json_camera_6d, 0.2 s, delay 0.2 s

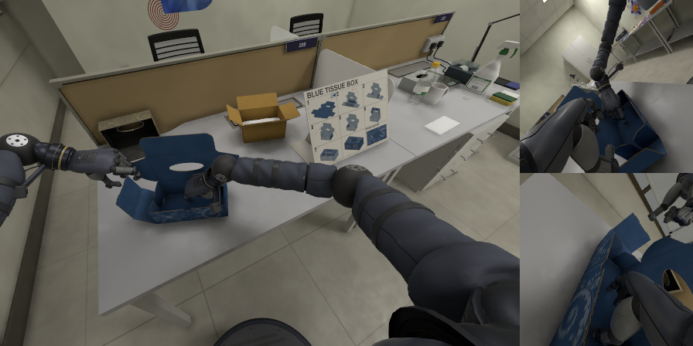R -196 95 712, 0 49 87, -100 -3 1, 48, tips 11 4 124, 14 90 126, 7 44 73, -10 40 65, -21 39 58. L -366 28 586, 32 50 81, -94 28 20, 30, tips 16 -16 107, 16 -78 107, 6 -44 74, -9 -40 66, -21 -39 59. Base. Head -12 48. Camera 607, 0 -67 -74
{"right": {"position": [-0.196, 0.095, 0.712], "rotation": [-0.028, 0.869, -0.495, -1.000, -0.026, 0.012], "gripper": 0.048, "thumb": [0.011, 0.004, 0.124], "index": [0.014, 0.090, 0.126], "middle": [0.007, 0.044, 0.073], "ring": [-0.010, 0.040, 0.065], "little": [-0.021, 0.039, 0.058]}, "left": {"position": [-0.366, 0.028, 0.586], "rotation": [0.126, 0.822, -0.555, -0.939, 0.279, 0.200], "gripper": 0.030, "thumb": [0.016, -0.016, 0.107], "index": [0.016, -0.078, 0.107], "middle": [0.006, -0.044, 0.074], "ring": [-0.009, -0.040, 0.066], "little": [-0.021, -0.039, 0.059]}, "base": [0.000, 0.000, 0.000], "head": [-0.215, 0.837]}

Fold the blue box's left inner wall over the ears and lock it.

{"right": {"position": [-0.192, 0.104, 0.723], "rotation": [-0.028, 0.863, -0.504, -0.999, -0.016, 0.027], "gripper": 0.052, "thumb": [0.015, 0.002, 0.124], "index": [0.015, 0.092, 0.126], "middle": [0.007, 0.044, 0.073], "ring": [-0.010, 0.040, 0.065], "little": [-0.021, 0.040, 0.058]}, "left": {"position": [-0.445, 0.055, 0.596], "rotation": [0.119, 0.821, -0.559, -0.916, 0.307, 0.257], "gripper": 0.030, "thumb": [0.016, -0.016, 0.107], "index": [0.016, -0.078, 0.107], "middle": [0.006, -0.044, 0.073], "ring": [-0.009, -0.040, 0.066], "little": [-0.021, -0.039, 0.059]}, "base": [0.000, 0.000, 0.000], "head": [-0.217, 0.837]}
